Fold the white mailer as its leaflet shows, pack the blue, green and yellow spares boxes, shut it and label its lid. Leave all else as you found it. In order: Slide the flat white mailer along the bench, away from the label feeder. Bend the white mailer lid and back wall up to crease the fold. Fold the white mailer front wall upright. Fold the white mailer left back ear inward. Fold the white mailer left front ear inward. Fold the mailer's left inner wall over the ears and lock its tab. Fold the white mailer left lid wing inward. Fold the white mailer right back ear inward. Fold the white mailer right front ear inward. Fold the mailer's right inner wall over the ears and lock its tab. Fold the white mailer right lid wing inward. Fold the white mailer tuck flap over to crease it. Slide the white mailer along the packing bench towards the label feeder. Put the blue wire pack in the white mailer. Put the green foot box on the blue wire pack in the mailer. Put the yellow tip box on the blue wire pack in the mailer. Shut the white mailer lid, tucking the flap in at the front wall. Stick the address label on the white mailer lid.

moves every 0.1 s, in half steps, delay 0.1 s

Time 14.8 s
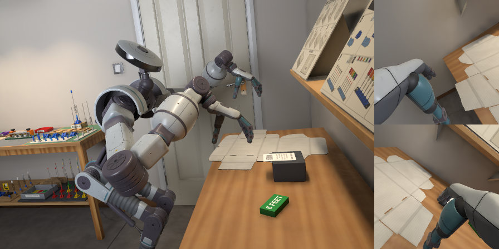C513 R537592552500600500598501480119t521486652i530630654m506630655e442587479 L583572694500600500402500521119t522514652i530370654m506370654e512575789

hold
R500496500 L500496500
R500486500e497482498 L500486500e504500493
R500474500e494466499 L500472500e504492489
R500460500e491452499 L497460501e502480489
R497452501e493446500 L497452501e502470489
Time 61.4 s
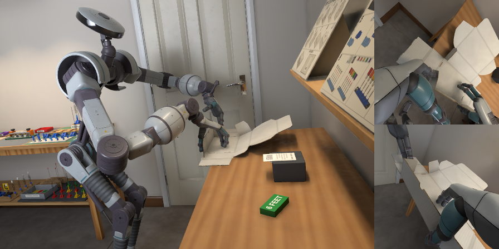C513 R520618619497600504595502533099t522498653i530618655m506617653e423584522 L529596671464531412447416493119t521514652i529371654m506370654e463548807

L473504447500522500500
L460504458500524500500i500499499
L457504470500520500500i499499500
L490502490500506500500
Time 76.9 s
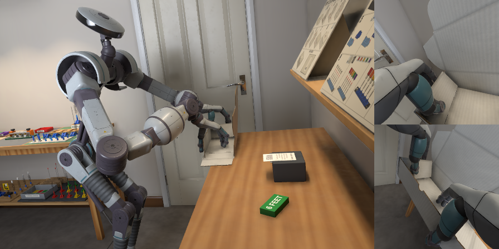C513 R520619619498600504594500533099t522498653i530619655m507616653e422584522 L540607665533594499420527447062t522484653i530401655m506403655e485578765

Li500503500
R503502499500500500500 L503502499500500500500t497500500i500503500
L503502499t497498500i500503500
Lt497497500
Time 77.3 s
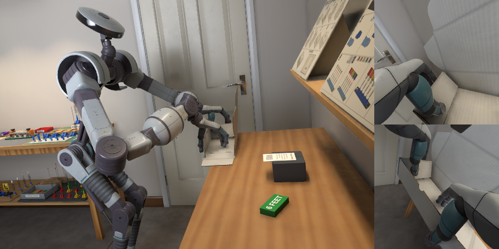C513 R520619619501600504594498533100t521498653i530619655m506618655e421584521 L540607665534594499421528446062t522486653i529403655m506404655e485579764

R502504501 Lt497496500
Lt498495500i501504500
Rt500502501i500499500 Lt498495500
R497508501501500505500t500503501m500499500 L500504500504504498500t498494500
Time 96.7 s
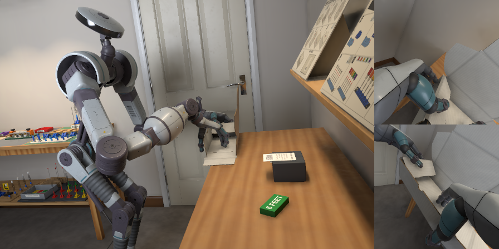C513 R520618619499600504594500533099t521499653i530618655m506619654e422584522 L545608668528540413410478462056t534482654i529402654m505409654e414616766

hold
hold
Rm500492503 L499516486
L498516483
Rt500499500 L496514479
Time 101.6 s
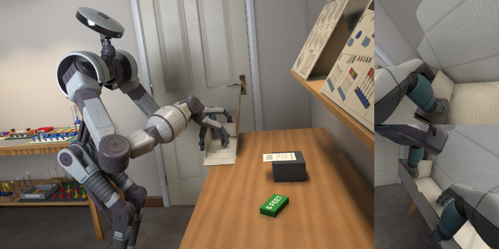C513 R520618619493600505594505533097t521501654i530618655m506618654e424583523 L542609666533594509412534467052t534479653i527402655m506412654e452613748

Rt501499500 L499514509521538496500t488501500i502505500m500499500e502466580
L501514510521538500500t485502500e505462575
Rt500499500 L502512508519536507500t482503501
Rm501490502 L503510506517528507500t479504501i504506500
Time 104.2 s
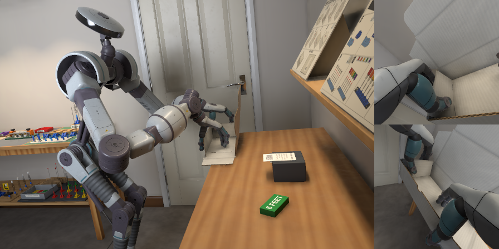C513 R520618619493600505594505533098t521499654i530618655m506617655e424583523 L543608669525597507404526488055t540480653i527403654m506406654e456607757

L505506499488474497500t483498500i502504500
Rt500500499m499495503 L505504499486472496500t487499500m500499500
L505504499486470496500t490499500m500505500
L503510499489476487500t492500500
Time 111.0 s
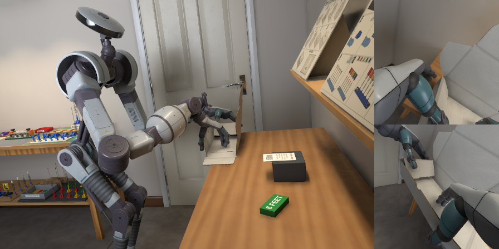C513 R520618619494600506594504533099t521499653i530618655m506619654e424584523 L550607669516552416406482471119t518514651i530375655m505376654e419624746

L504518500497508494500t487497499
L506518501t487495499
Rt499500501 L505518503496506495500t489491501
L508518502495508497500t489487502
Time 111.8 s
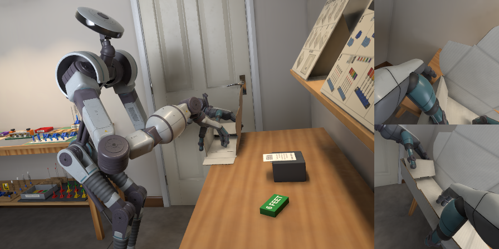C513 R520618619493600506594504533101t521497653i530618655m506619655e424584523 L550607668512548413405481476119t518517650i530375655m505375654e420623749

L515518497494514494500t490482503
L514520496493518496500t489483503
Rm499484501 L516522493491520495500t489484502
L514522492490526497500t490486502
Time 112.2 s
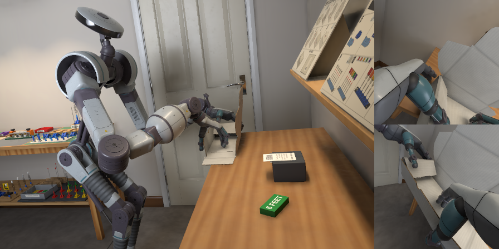C513 R520618619493600506594505533097t522499653i530618655m506614654e424584523 L551607667505543410403481485119t522514652i530375655m505375654e423621753

Rm499485502 L511522488490528497500t490486502
Rm499486502 L511522488490528497500
Rt499500500m499488502 L509520489492526498500t489488502
L507520492494522499500t489489501i500504501
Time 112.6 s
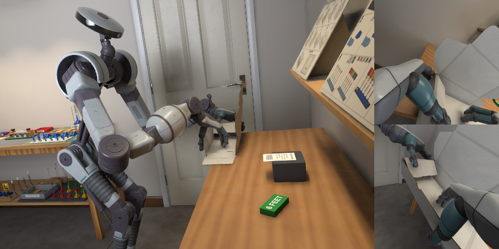C513 R520618619493600506594505533097t522499653i530618655m506613654e424584523 L551607665492538408402481501119t525513652i530372654m505372654e429618757

Rm500489503 Lm501504501
Rm500490503 Lt488490501i500506502m501505501
Rm500492503 Lm501506501
Lt488491501i500507502
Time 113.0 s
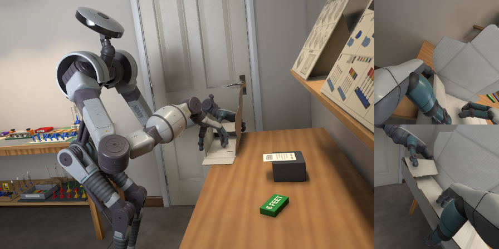C513 R520618619493600506594505533097t521498653i530618655m506614654e424584523 L551607664487537408402480505119t526513652i530371654m506372654e430617758

Rm499493503 Lt492489503i500505502m500502501
Rm499494503 L502518497t495488502i500503501m500501500
Rm499495503 L500518496498508499500t495489502
Rm499496503 L500518496t493491501i500503501m500501500
Rm499497503 L499518497t493492500
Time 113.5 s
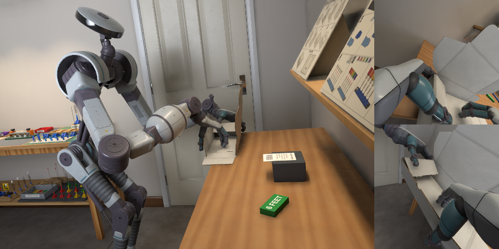C513 R520618619493600506594505533097t521498653i530618655m506614654e424584523 L551607664487536408402480506118t529510653i530370653m506371654e431617758

L499518497500504500500
Rm499498503 L498518496t492492500
Rm500499503 L498518496499504502500t492487502i499512503m500506501
Rm500500503 Lt493476502i499520505m500510501
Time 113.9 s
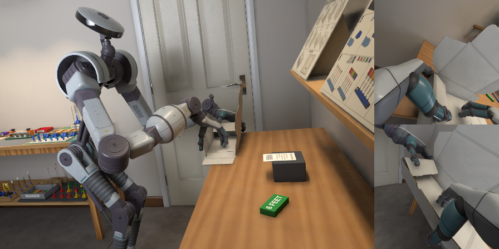C513 R520618619493600506594505533098t521498653i530618655m506614654e424584523 L550607664487536408402480506114t530503653i530369653m506370654e430617758

Rm500501503 Lt494467501i499525505m500514501
hold
Rm499502503
Rm499503503 Lt490491500i499514503m500507501
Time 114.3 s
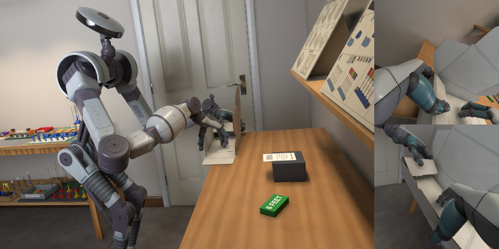C513 R520618619493600506594505533098t521498653i530618655m506614654e424584523 L551607664486536408402479506088t533485655i530377655m506375655e431617758

Rm499504503 Lt489501501i500508502m500504501
Rm499504503 L495520493t489508500i500504501m500501500
Rm499505503 L496520491t489509500i500503501
R493528496m498506503 L495522488501504498500t489498500i500509502m500504500
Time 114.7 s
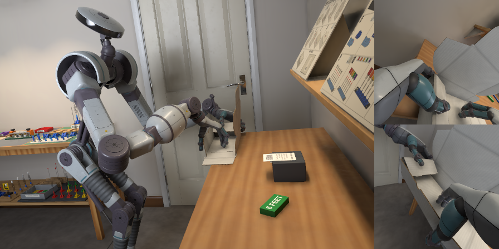C513 R520618619492600506594505533098t521498653i530618655m506615654e424584523 L551607664486536408402479507093t533489655i530376655m506374655e431617758

R489506498 L495522485t490485500i499517504m500508501
R490488506499506513500m499506503 L495522485t491480499i499520504m500509501
R493474519496514502500 Lt491478498i499521502m500511500
R498462536495522493500m500501500 Lt491480498i499521502
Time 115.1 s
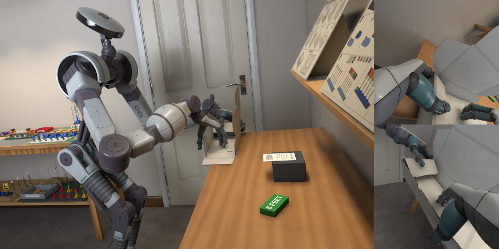C513 R518616619489599505595509530101t521498653i530618655m505621657e425584524 L551608663486537408402479506086t534485655i530379656m507379655e431617758

R503460550496528486500m501497498e533518540 Lt490483498i500518500m499508500
R513470558501532487500t501500500e536528553 L493520496t490489498i500514499m499509500
R522484561504536489500m501498498e538538566 Lt489497499i500508499m499507500
R528496563507536492500 Lt489503499i499503499m500504499
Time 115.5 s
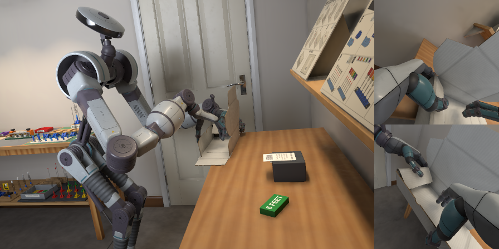C513 R520608629500600506599500511099t521498653i530618655m505618655e432589534 L551608662485537408403479507070t533478654i530391656m506383655e432617758

R530498564508538493500 Lt489506500i499499499m500502500
R530496564509538492500 Lt489507500i500497499m500501500
R530496564509538492500 Lt489501500i500503500m500506500
R532500565507532495500e539526585 Lt489499500i500503500
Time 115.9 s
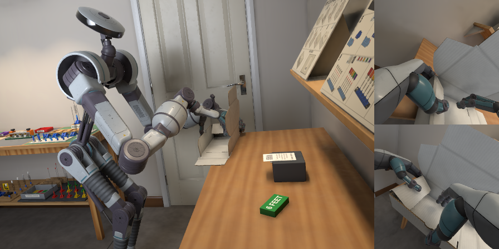C513 R526607642507599511599495484100t522498653i530618655m506618655e439598551 L551608662485537408403479507080t532486654i530388655m506384654e432617758

R535504564505524499500t500501500 Lt489499500m499506500
R532512553504514505500 Li500502500
R527520537506506510500 Lt489500500i500501500m500504500
R519520518507500508500t501505502 Lt489501499m500504500
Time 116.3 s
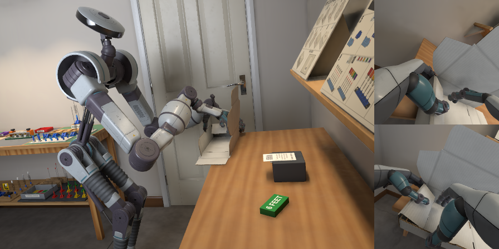C513 R532608653507599514595497469103t520494652i530618655m506618655e446600564 L551608663485537408403479507079t532486654i530390655m506385654e432617758

Rt502506502
R503506499500500500500
Rt502508502 Lt490501500
Rt502508501
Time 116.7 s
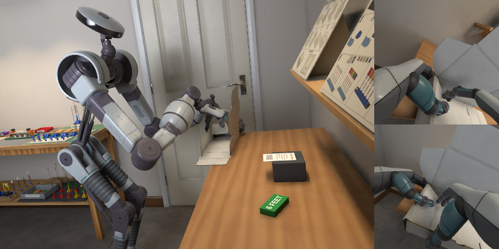C513 R533610655505599516595500469103t521495653i530618655m506618655e446601565 L551608662485537408403479507079t531486653i530389655m506385654e432617758

R503506502502500501500t502508501
R502512508508502507500t502508501 Li500501500
R501520514515500513500
R502522520519490515500t503506501
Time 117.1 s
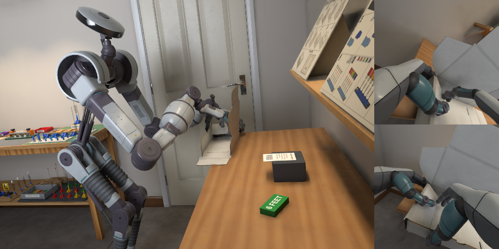C513 R532610656502598520595504469099t521499653i530618655m506618655e445602567 L551608662485537408403479507080t532487654i530389655m506385654e432617758

R502522520520480516500
R504516521518474513500i500499500
R504514521515476511500t501503500e501496491
R506510522510480506500i501498499
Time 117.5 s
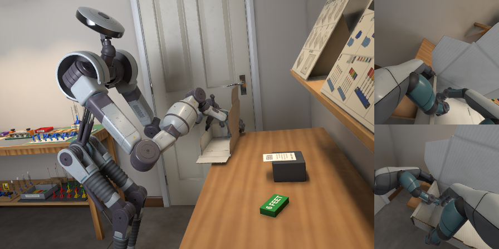C513 R532613661489594531597517483098t523500654i529618655m506618655e444603566 L551608662486537408403479507080t531488654i530389655m506385654e431617758

R507506520508486502500t500503500
R504504514504492500500t500502501
hold
Rt499501501
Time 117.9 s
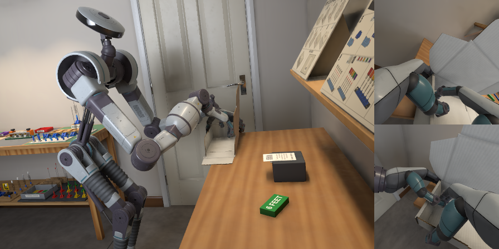C513 R532614664485593534598519491098t522500654i528618654m506618655e445602566 L551608663485537408403479507082t531489653i530389655m506385654e431617758

Rt499501500i503499501
hold
R500504507500494500500i504499501
R499504509503490499500t500501500 L494518494
R498506511503486499500 L491518492
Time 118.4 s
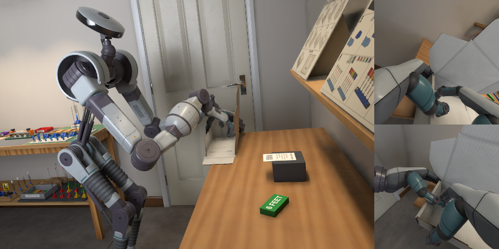C513 R532614664485593533598519492098t521500653i529617654m506618655e445602566 L551608663485537408403479507082t530490653i530389655m506385654e431617758

R498506511503484499500i504500501 L490518490
R496506511503486499500 L492518491
R496506511503486499500t499500500i505500501 L492520491
Ri506500501
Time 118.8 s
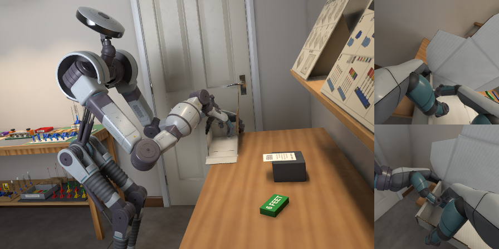C513 R532614665484593533598517498098t522499653i528618655m506618655e445602565 L550609662485537408403478507083t529490653i530388655m506385654e431617758

hold
Ri507500500
R499508509
hold
R499506509t498500500i508500500 L495516493
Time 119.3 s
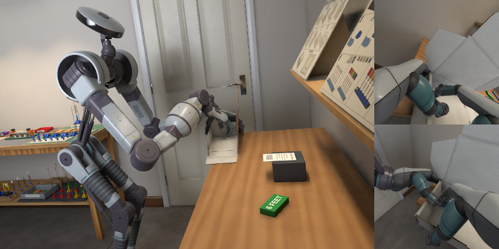C513 R532614665484593533599517499099t522498653i528617655m506618655e444602565 L550609662485537408403478507083t529490653i530388655m506385654e430617758

R499502509 L495514493501502503500
R499498509 L495510493502502508500
R500494512i507500500 L495508493503502511500
R500492512t499502500 L497504494502502508500
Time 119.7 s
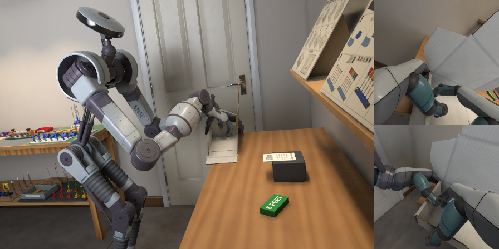C513 R532614665483593533598518499100t521497653i532617655m506618655e445602565 L550609662484537409404473506082t525490653i530389655m506385654e431617758

R500494512i504501500
R501496510
R500498512i502501500
R502498513i502502500
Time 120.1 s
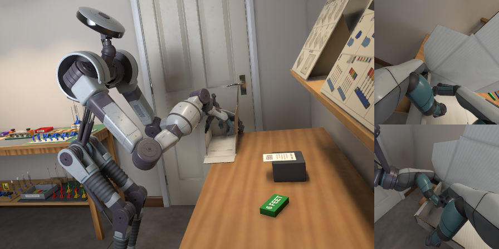C513 R532613667483593533598518500100t521497653i533617655m506618655e446601567 L550609662483537409405471506080t523488653i530389655m506386654e433616758

R501498510t499503501i501502500
Ri501502500
Ri500502500 L495504493502502501500
Ri500502499
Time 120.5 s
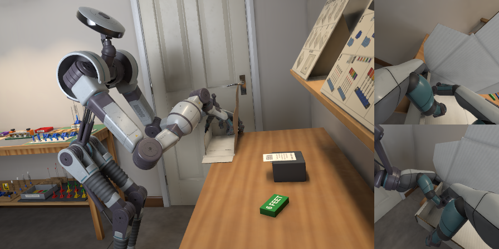C513 R532613668483593533598518501100t521497653i532617655m506618655e446601568 L550609662483537409405471506080t522488653i530389655m506386654e433616758

hold
Rt500504500
R502500504i501502500
R503498506
R506496510i501501500
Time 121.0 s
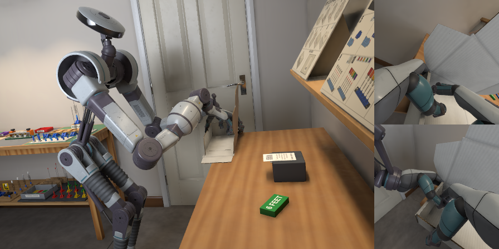C513 R532613669483593533598518501099t521498653i530618654m506618655e447601568 L550609662482537409405470506080t522488653i530389655m506386654e433616758

R506496510
R506496510
R505496507i502502500
Rt501503501
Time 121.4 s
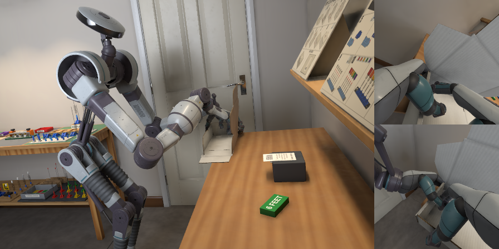C513 R533612670483593533598518501100t521498653i529618654m506618655e448601569 L550609662482537409405470506080t522488653i530389655m506386654e433616758

hold
Ri503502500
Rt500504501
Ri503501500
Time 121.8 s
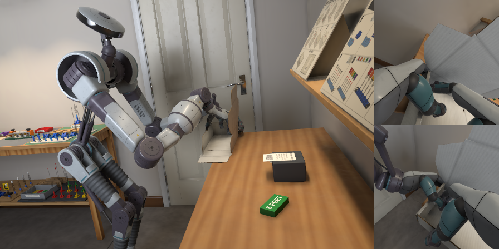C513 R533612670483593533598518501101t522497653i529618655m506618655e448601570 L550609662482537409405471506080t522488653i530389655m506386654e433616758

L495506493
R505498496503494499500t500505501 L498506487
R509498489503492499500i504501500 L501506482502498501500
R510498483503492499500t499505501 L502506480502496501500
R509498484500492500500 L502506480500496500500
Ri503500500 L499510486
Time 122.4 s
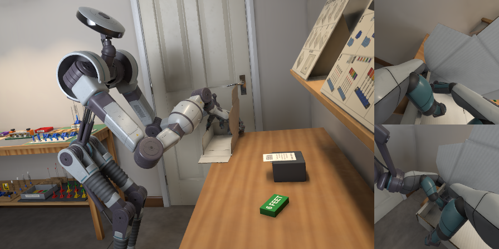C513 R534612668482593533598518503101t523497653i530619655m506618655e448600567 L551609660484537408405470504080t522488653i530389655m506386654e434617756

R504500498 L498514492
R502502501t497506500 L496520495
R502502501i502500500 L494520494503500499500
L494522494
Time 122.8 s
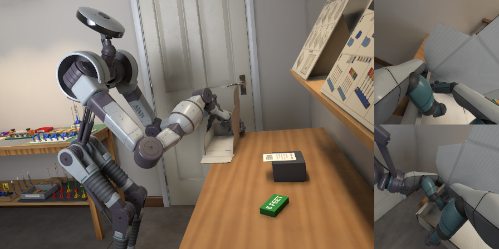C513 R534613667482593532598518504099t522499653i530618654m506618655e448600567 L552610659485537408404471504080t523488653i530389655m506387654e433617755

R504502500 L494524494
Rt497503500
hold
Rt497502501 L496520495497500501500
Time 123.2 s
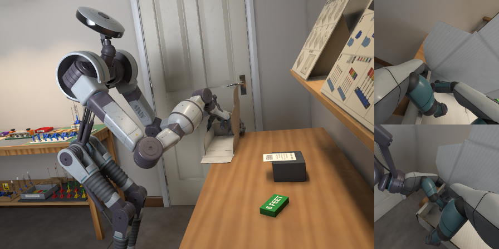C513 R534613667482593532598517504098t522499653i530618654m506618655e448600567 L552611659485539409405470503081t525489653i530389655m506387654e434617756

hold
Ri502500501
Rt497504500 L494522494496500495500
L493526496493500492500
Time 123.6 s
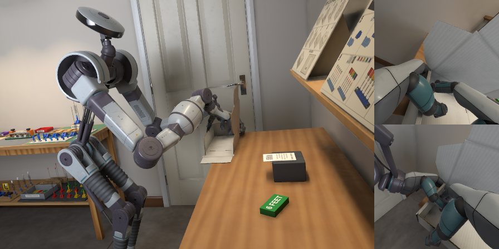C513 R534613667482593532598517504100t522497654i530618655m506618655e448600567 L552611659485539409405470503081t525490653i530389655m506386654e434617756

L491528495493500489500
L491532495494500487500
Ri501500499 L491532495493500489500
R503504499502496501500
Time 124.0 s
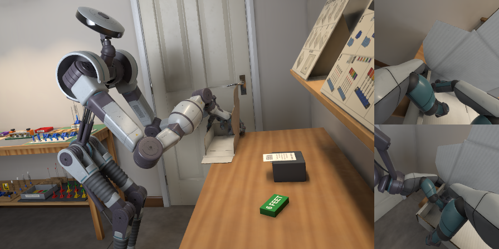C513 R534612667482593532598517504099t521499653i530618655m506618655e448600567 L552611660487540409403475503082t531490653i530388654m506387654e433617756

L492532493
R504502500
hold
hold
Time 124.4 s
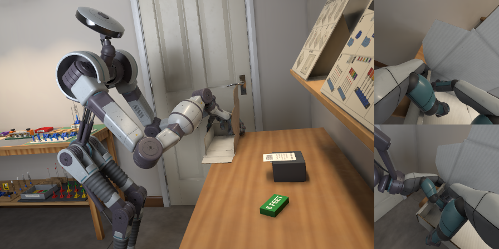C513 R534613667482593532598518505099t521499653i530618654m506618655e448600567 L552611660487541410403475503082t531490653i530388654m506387654e433617756

R505502503t498502500 L491534492488500489500
R506504506 L490538494486500485500
R505504507 L490542494486502485500
R505506507i501500501 L490544494486502485500
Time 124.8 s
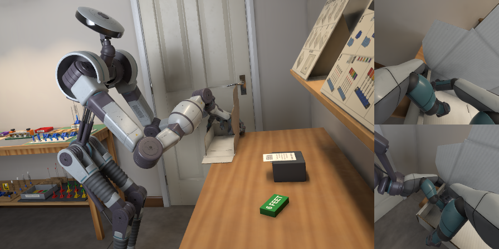C513 R534613668482593532598517505099t520498653i530617654m506618655e448600568 L552611660488541410403477502083t533491653i530388654m506387654e432617756

Rt499503501 L491544492
Ri502501501
Rt501503501i502501500
hold
